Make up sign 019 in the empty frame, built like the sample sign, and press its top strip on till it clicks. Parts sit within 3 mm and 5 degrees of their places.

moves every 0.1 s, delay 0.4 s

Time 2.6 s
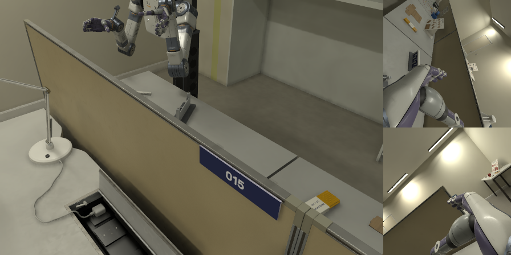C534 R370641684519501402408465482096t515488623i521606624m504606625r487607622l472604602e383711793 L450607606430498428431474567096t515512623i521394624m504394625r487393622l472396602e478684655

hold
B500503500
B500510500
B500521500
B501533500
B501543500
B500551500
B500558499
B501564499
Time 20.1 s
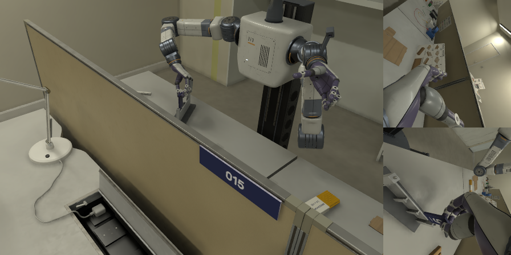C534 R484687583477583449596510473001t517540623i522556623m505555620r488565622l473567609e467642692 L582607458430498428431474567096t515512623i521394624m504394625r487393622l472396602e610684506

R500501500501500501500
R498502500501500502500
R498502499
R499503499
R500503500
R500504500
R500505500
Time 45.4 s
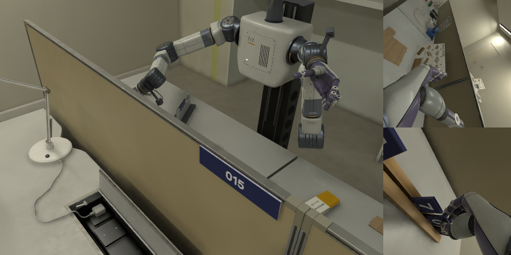C534 R422702580470583548415500447001t516541623i522557623m504557622r488565622l472567609e464663653 L582607458430498428431474567096t515512623i521394624m504394625r487393622l472396602e610684506

R500476500
R501471500
R500466500
R500465499e495484497
R500471499e495484497
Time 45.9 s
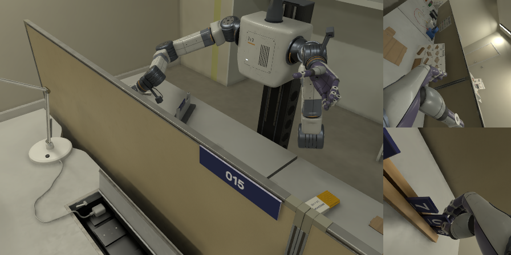C534 R422695580470583548415500447001t517541623i522558623m504557622r488565622l472567609e463661653 L582607458430498428431474567096t515512623i521394624m504394625r487393622l472396602e610684506

R500479500e497489498
R500489500
hold
hold
hold
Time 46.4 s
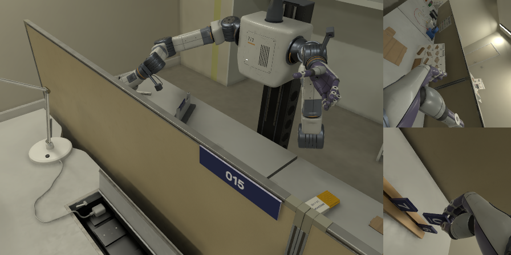C534 R422682580470583548415500447001t517541623i522558623m504557622r488565622l472567609e461655652 L582607458430498428431474567096t515512623i521394624m504394625r487393622l472396602e610684506

R507494503500499500500
R515489507500497500500
R523486510500492500500
R526489512501487500500
R525493512501483499500
R522497511501480499500
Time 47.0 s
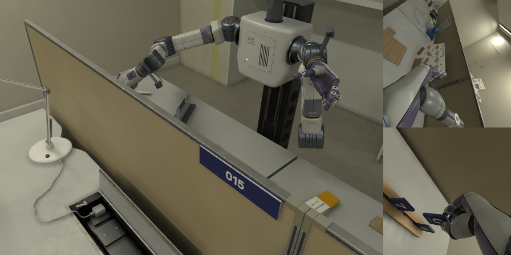C534 R424680580470583547416500446001t517541623i522558623m504557622r488565622l472567609e461654653 L582607458430498428431474567096t515512623i521394624m504394625r487393622l472396602e610684506

R520500509501479499500
R520500509500479499500
R520500509500480499500
R519500510500480500500
R519500510501479500500
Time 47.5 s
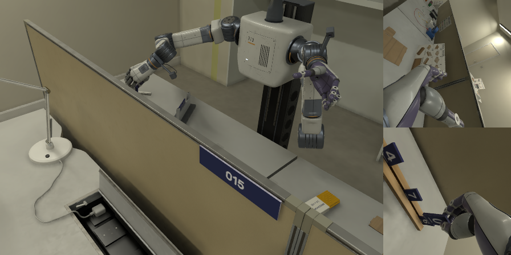C534 R436676585457582538435501424001t517541623i522558623m504557622r488565622l472567609e462653666 L582607458430498428431474568096t515512623i521394624m504394625r487393622l472396602e610684506

R519500510501479499500
R519500509500479499500
R519500509500479499500
R519500510500479499500
R519500510500480499500
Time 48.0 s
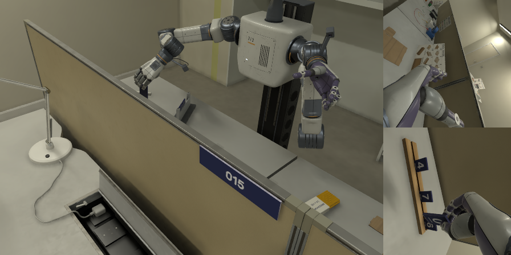C534 R444676589448582523462502408001t517541623i522558623m504557622r488565622l472567609e464650681 L582607458430498428431474568096t515512623i521394624m504394625r487393622l472396602e610684506

R518500510500480499500
R518500510500479500500
R518500510501479500500
R518500510501479499500
R518499510500479499500
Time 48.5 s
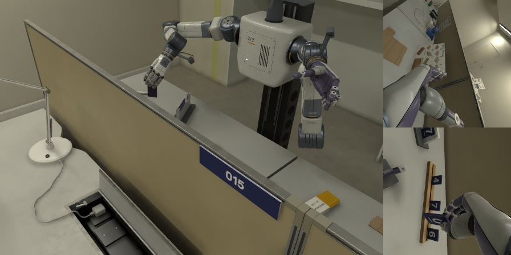C534 R454676593444583503499503400001t517541623i522558623m504557622r488565622l472567609e470644696 L582607458430498428431474568096t515512623i521394624m504394625r487393622l472396602e610684506

R518499510500479499500
R518500509500480499500
R518500509501480499500
R517501509501479499500
R517500510501479500500
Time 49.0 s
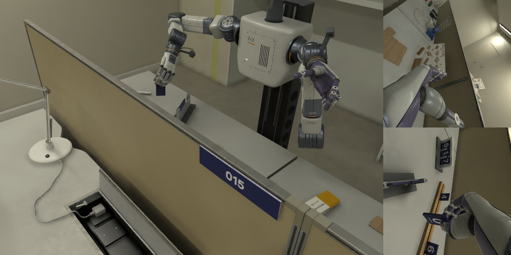C534 R464676596446583484534503406001t517541623i522558623m504557622r488565622l472567609e477637708 L582607458430498428431474567096t515512623i521394624m504394625r487393622l472396602e610684506

R517500509500479500500
R517500509500479500500
R517500509500479499500
R517500509501479499500
R517500509501479499500
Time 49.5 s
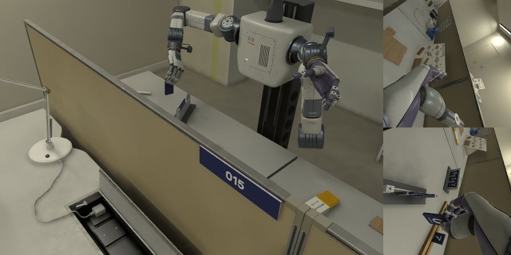C534 R473676600455583467564504423001t517541623i522558623m504557622r488565622l472567609e482632714 L582607458430498428431474567096t515512623i521394624m504394625r487393622l472396602e610684506

R517500509501479500500
R517500509500479500500
R517501508500479500500
R515505507501481499500
R513511506501484499500
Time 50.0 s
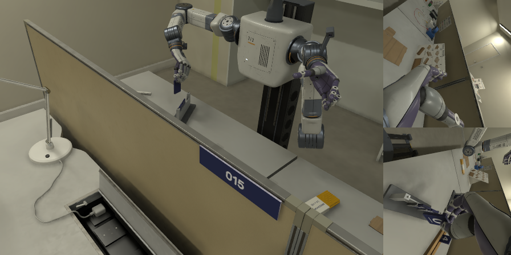C534 R481676603468584456584504447001t517541623i522558623m504557622r488565622l472567609e483630716 L582607458430498428431474567096t515512623i521394624m504394625r487393622l472396602e610684506

R508518504501489500500
R504521502
R501521501
R500518500
R500511500
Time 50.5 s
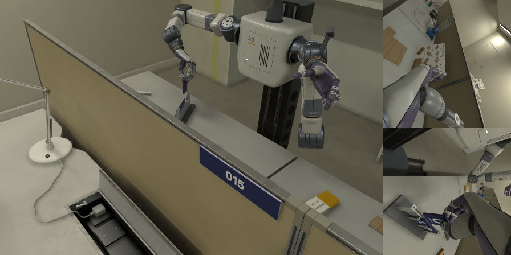C534 R489678607484584448597504475001t517541623i522558623m504557622r488565622l472567609e482632714 L582607458430498428431474567096t515512623i521394624m504394625r487393622l472396602e610684506

hold
hold
hold
R500501501
R500502501501500501500
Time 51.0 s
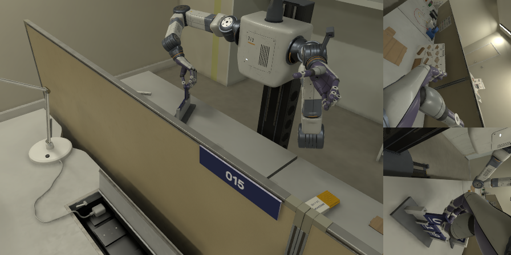C534 R489686607485584448597504477001t517541623i522558623m504557622r488565622l472567609e481633714 L582607458430498428431474567096t515512623i521394624m504394625r487393622l472396602e610684506

R500504501
R501504500
R500504500
R500504500
R500504501
R500505500
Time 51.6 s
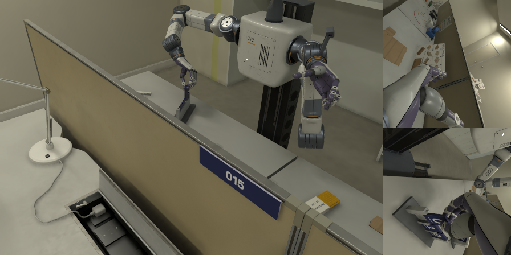C534 R489688607484584449597505477001t517541623i522558623m504557622r488565622l472567609e481633713 L582607458430498428431474567096t515512623i521394624m504394625r487393622l472396602e610684506

R500506500
R500506500
R500506500
R500505500
R500505500
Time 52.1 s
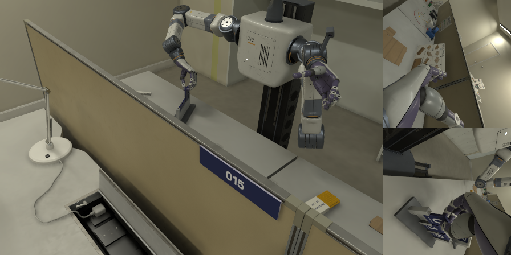C534 R489690607484585449597505477001t517541623i522558623m504557622r488565622l472567609e481634713 L582607458430498428431474567096t515512623i521394624m504394625r487393622l472396602e610684506

R501506500
R501506500
R500506500
R499506500
R500506500
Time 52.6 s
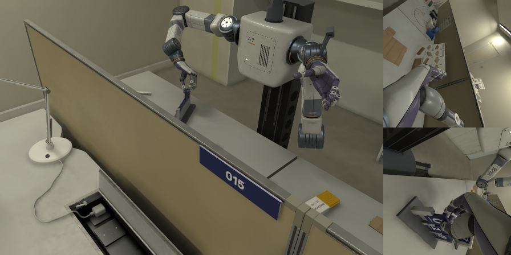C534 R489693607484584449597505477001t517541623i522558623m504557622r488565622l472567609e481634713 L582607458430498428431474567096t515512623i521394624m504394625r487393622l472396602e610684506

R500506500
R500505500
R500505500
R500505500
R500506500
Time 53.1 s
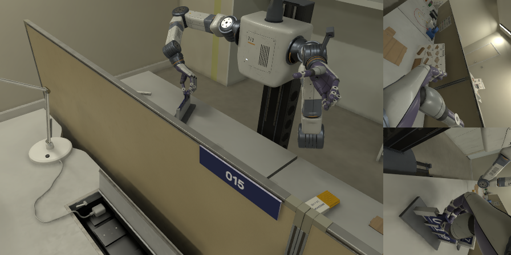C534 R489696607484585449597505477001t517541623i522558623m504557622r488565622l472567609e480635713 L582607458430498428431474567096t515512623i521394624m504394625r487393622l472396602e610684506

R500506501
R500506501
R500506500
R500505500
hold
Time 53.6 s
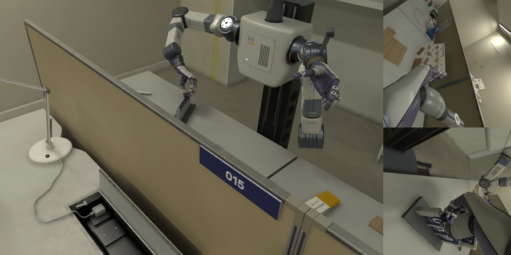C534 R490699607484585449597505477001t517541623i522558623m504557622r488565622l472567609e480636712 L582607458430498428431474567096t515512623i521394624m504394625r487393622l472396602e610684506

R500500500
Ri500496498
hold
hold
hold
hold
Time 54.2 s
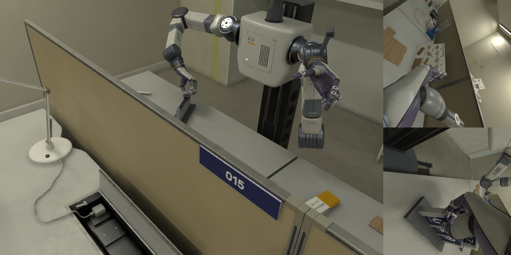C534 R490700607484585449597505477001t517541623i522558623m504557622r488565622l472567609e480636712 L582607458430498428431474567096t515512623i521394624m504394625r487393622l472396602e610684506

Rt500511496i499496499m500496498
Rt500504498i500498499m500498499
Rt500499500i500501500m500501500r500501500l500501500
Rt500497500i501503500m500503500r500503500l500503500
Rt500496500i501505500m500505500r500506500l500506500
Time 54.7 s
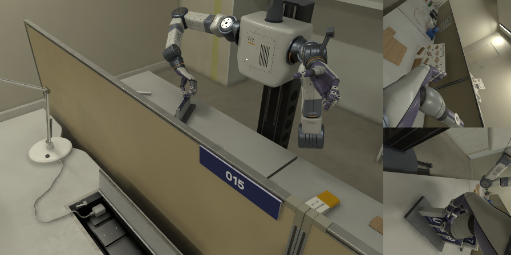C534 R489700607484585449597505477001t517542623i522559623m503557622r488565622l472567609e480636712 L582607458430498428431474567096t515512623i521394624m504394625r487393622l472396602e610684506

Rt499485501i500511502m500511502r500506500l500506500
Ri499509502m500509503r500502500l500502500
Rt499489501i498504502
Rr500499500
Ri499499500
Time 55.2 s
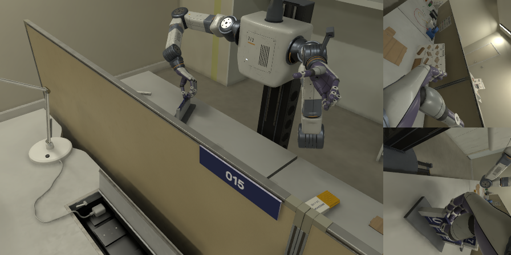C534 R490700607484585449597505477019t516532624i523567624m503565623r488571622l472573609e480636712 L582607458430498428431474567096t515512623i521394624m504394625r487393622l472396602e610684506

hold
Rt500499500i500501500
R500498500
R500490500m501501501
R499480500
R495470503500503499500
R489465506501506498500
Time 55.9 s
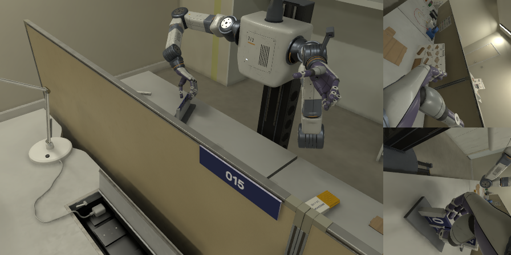C534 R490699607484585449597505477030t515524624i521569625m503569625r488570622l472572609e480636712 L582607458430498428431474567096t515512623i521394624m504394625r487393622l472396602e610684506

R481473510503511496500
R473487514504516494500
R468498516504519493500
R467501517504520493500
R468500517504520493500
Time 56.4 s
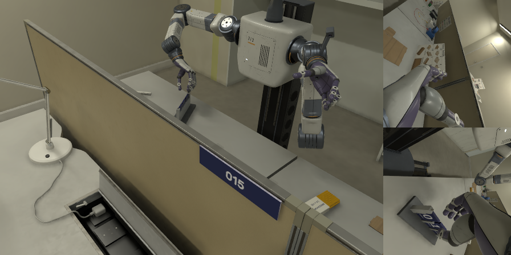C534 R486687609482586452596503471030t515524624i521570625m504570626r488570622l472572609e483631715 L582607458430498428431474567096t515512623i521394624m504394625r487393622l472396602e610684506

R468500517504520493500
R468500516504519493500
R467500516504519493500
R467500516504519493500
R467500517504520493500
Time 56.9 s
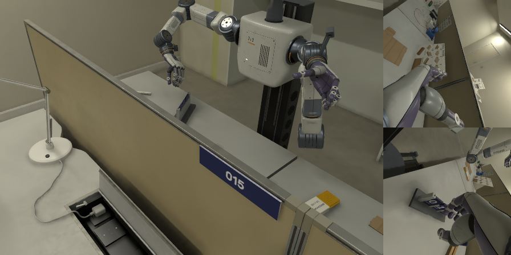C534 R469687619479591465579494439030t515524624i521570625m504570626r488570622l472572609e489624720 L582607458430498428431474567096t515512623i521394624m504394625r487393622l472396602e610684506

R468500517504519493500
R468500517505519494500
R468500516505519494500
R467500516504520493500
R467500516504519493500
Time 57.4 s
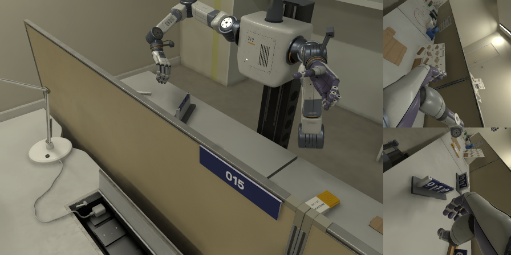C534 R453687628482596477554490417030t515524624i521570625m504570626r488570622l472572609e491621722 L582607458430498428431474567096t515512623i521394624m504394625r487393622l472396602e610684506

R467500516504519493500
R467500517505519494500
R467500517504520494500
R467500517504519494500
R467501516504519493500
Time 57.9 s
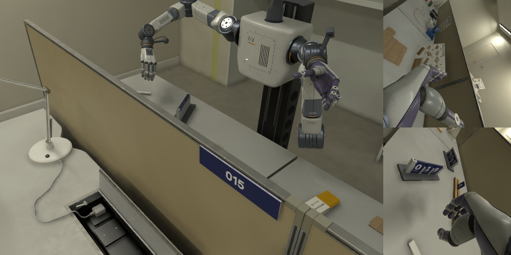C534 R439687636487598488527492404030t515524624i521570625m504570626r488570622l472572609e490622721 L582607458430498428431474567096t515512623i521394624m504394625r487393622l472396602e610684506

R468508515504518494500
R471517515504517494500
R481532510503511496500
R491543505
R499543500501501500500
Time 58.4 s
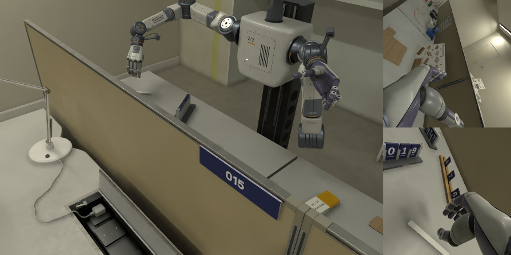C534 R423689646498600498491498400030t515524624i521570625m504570626r488570622l472572609e487625719 L582607458430498428431474567096t515512623i521394624m504394625r487393622l472396602e610684506

R500532500
R500516500
hold
R500501500
hold
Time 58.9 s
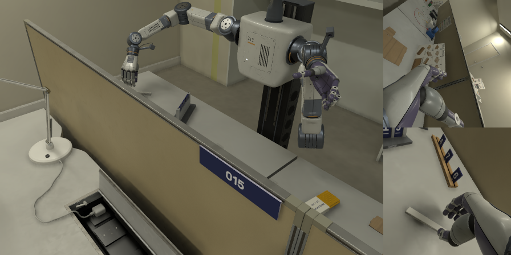C534 R419705648501600500484500401030t515524624i521570625m504570626r488570622l472572609e483631716 L582607458430498428431474567096t515512623i521394624m504394625r487393622l472396602e610684506

hold
R500506500
R500512500
R500519500
R500520500
R501517500
R500511500
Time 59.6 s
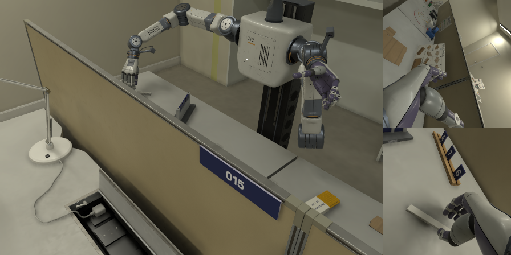C534 R419708648500600500484500401030t515524624i521570625m504570626r488570622l472572609e483632715 L582607458430498428431474567096t515512623i521394624m504394625r487393622l472396602e610684506

R500505500
hold
hold
hold
Rt500507500i500493500m500494500
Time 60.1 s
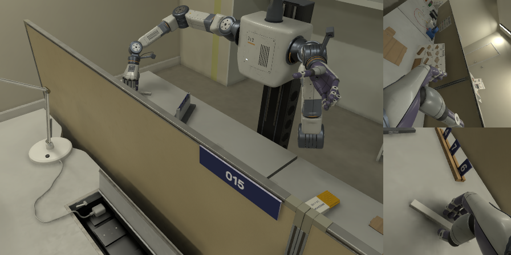C534 R419715648500600500484500401030t515524624i521570625m504570626r488570622l472572609e482635714 L582607458430498428431474567096t515512623i521394624m504394625r487393622l472396602e610684506

Rt501516499i501490498m500489497
Rt501516499i501490498m500489496
Rt502517497i500489497m500489495
Rt502519496i499491498m500490496
Rt502522493i499490497m500490495
Rt502524492m500489495
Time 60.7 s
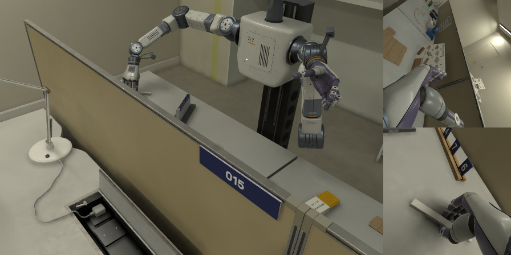C534 R419715648500600500484500401012t516534624i522562624m504562624r488570622l472572609e482635714 L582607458430498428431474567096t515512623i521394624m504394625r487393622l472396602e610684506

Rt501525491
hold
hold
R500494500
R499486500
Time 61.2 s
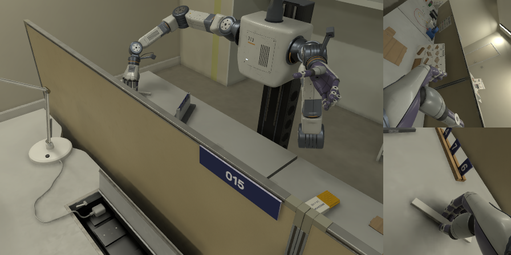C534 R419715648500600500484500401010t516535625i522561625m503560623r488570622l472572609e482635714 L582607458430498428431474567096t515512623i521394624m504394625r487393622l472396602e610684506

R499474500
R500465500
R501460500
R500460500
R500468500
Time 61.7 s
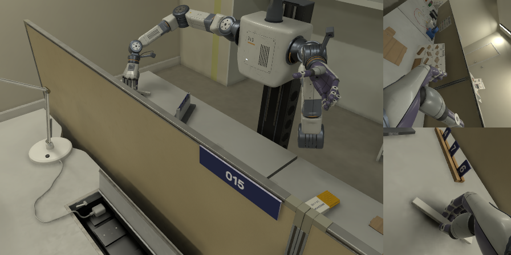C534 R419710648500600500484500401010t516536625i522562625m503560623r488570622l472572609e482633715 L582607458430498428431474567096t515512623i521394624m504394625r487393622l472396602e610684506

R500478500
R500488500
hold
hold
hold
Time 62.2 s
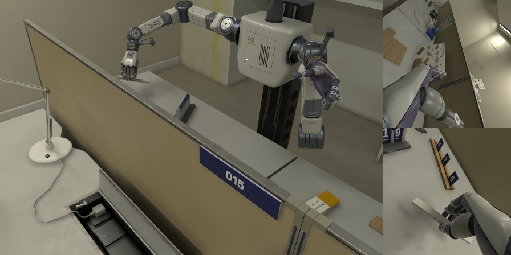C534 R419693648500600500484500401010t516536625i522562625m503560623r488570622l472572609e485627717 L582607458430498428431474567096t515512623i521394624m504394625r487393622l472396602e610684506

R505493496
R512486490500499500500
R522481483500494500500
R530483478500488500500
R533489475501483500500
R532496476501480500500
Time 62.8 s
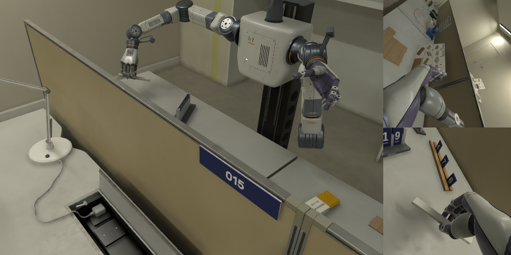C534 R421690646500600500484500401010t516536625i522562625m503560623r488570622l472572609e486626718 L582607458430498428431474567096t515512623i521394624m504394625r487393622l472396602e610684506

R531500476501479500500
R530500477501479500500
R530499476501479500500
R530500477501478500500
R531500477502478500500
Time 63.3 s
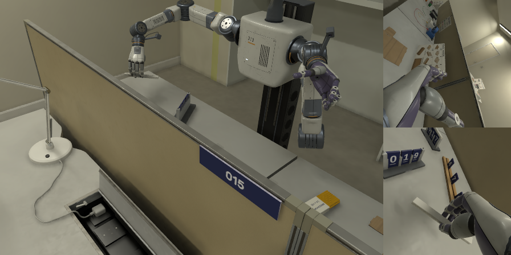C534 R434686636500600501508501400010t516536625i522562625m503560623r488570622l472572609e485628717 L582607458430498428431474567096t515512623i521394624m504394625r487393622l472396602e610684506

R531500477502478500500
R530500477501479500500e486518481
R531500477501479499500e486517479
R531500477501479499500
R531500476502479499500
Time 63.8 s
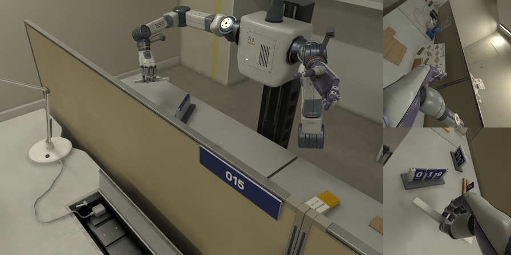C534 R450686623498600504546504411010t516536625i522562625m503560623r488570622l472572609e479636711 L582607458430498428431474567096t515512623i521394624m504394625r487393622l472396602e610684506

R530500476502479500500
R531500477501479500500
R531500477501479500500
R531500477501479500500
R530500477502479500500
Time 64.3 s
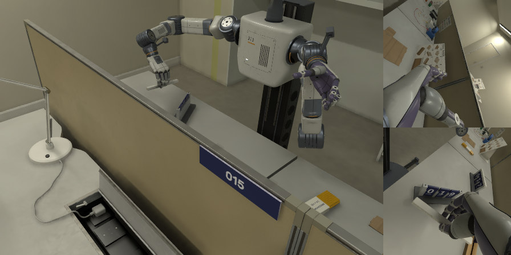C534 R463686613497600505572505431010t516536625i522562625m503560623r488570622l472572609e471646698 L582607458431498428431474567096t515512623i521394624m504394625r487393622l472396602e610684506

R530501478502479500500
R529502479501480500500
R526506481501483500500e494509466
R517512487500489500500
R507516494500495500500
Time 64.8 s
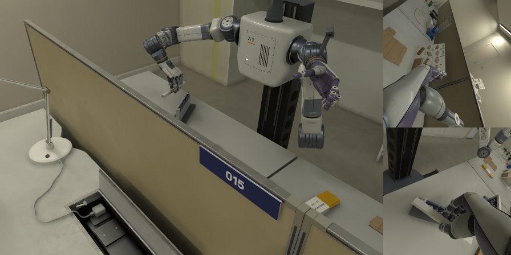C534 R479686600495600506593507464010t516536625i522562625m503560623r488570622l472572609e465654681 L582607458431498428431474567096t515512623i521394624m504394625r487393622l472396602e610684506

R502513499
hold
hold
hold
hold
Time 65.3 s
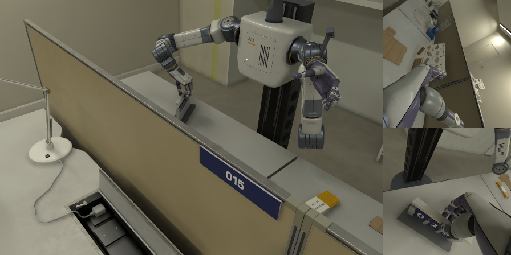C534 R486691595493600506598508480010t516536625i522562625m503560623r488570622l472572609e464658672 L582607458430498428431474567096t515512623i521394624m504394625r487393622l472396602e610684506

R500502500
R500504500500499500500
R500505500
R500504500
R500504500
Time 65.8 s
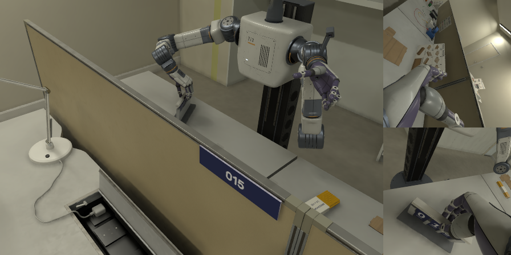C534 R486692595493600505598508480010t516536625i522562625m503560623r488570622l472572609e464658672 L582607458430498428431474567096t515512623i521394624m504394625r487393622l472396602e610684506

R500504500
R500504500
R500504500
hold
hold
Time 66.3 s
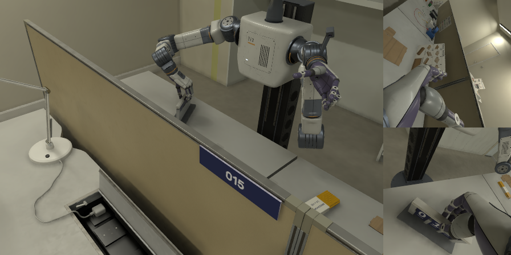C534 R486694595493600505598508481010t516536625i522562625m503560623r488570622l472572609e464659672 L582607458430498428431474567096t515512623i521394624m504394625r487393622l472396602e610684506

Rt501518494i500492498m501492497
Rt500506498i500497499m500497499
Rt500499500i500501500m500501500r500501500l500501500
Rt500497500i500503500m500503500r500504500l500504500
R500500500t500496500i500505500m500505500r500506500l500506500
R500498500t499487499i500511500m500512501r500507500l500507500
R500490500500500499500t499489498i499507500m500509501r500502500l500502500
R499484500499501498500t499493499i499502500m501503501r500497500l500497500
R496487501498501494500t499499499r500493500l500493500
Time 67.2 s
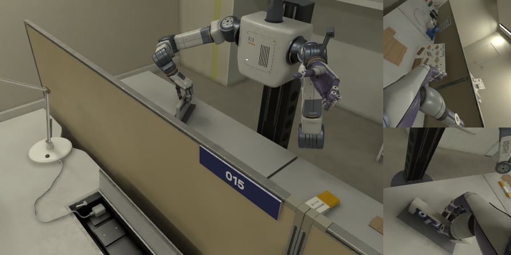C534 R486695594493600505598508481015t516533626i522564625m503562623r488572622l472575609e465659672 L582607458430498428431474567096t515512623i521394624m504394625r487393622l472396602e610684506

R493495502497502490500m501498501
R492502503496503488500t500501500
R492503503496503487500
R492503503496503487500
R492504503496503487500
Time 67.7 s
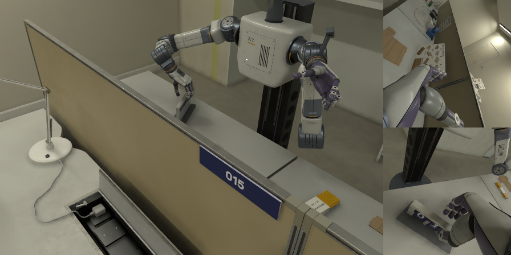C534 R486690595498600504598502480032t515523624i521570625m504570625r488572622l472574609e465658673 L582607458430498428431474567096t515512623i521394624m504394625r487393622l472396602e610684506

R492504503496503487500
R492504503496502487500
R494503502496502490500
R495503501497502492500
R498502501
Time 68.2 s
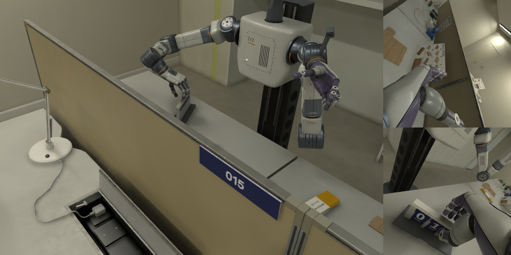C534 R483691596520598496595480475031t515524624i521570625m504570625r488570622l472572609e467661678 L582607458430498428431474567096t515512623i521394624m504394625r487393622l472396602e610684506

hold
hold
R500502500
R499504500
R499507500
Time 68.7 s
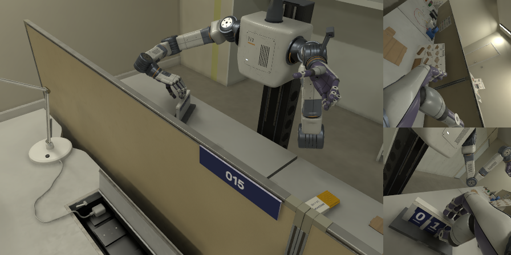C534 R481692597533594490590466474031t515524624i521570625m504570625r488570622l472572609e468663679 L582607458430498428431474567096t515512623i521394624m504394625r487393622l472396602e610684506

R500508500
R500509500
R500511500
R500512500
R500513500
R500513500i500499501m499499502
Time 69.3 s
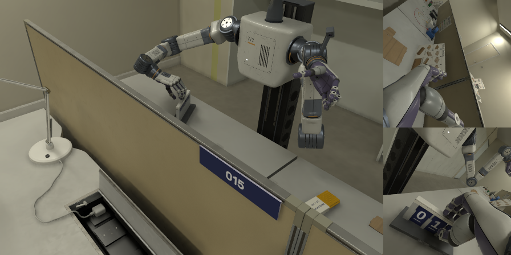C534 R481694597533594490590465474031t515524624i521570625m504570624r488570622l472572609e468663679 L583607458430498428431474567096t515512623i521394624m504394625r487393622l472396602e610684506

R500513500
Rm499498502
Ri500498500
hold
Rm500497501
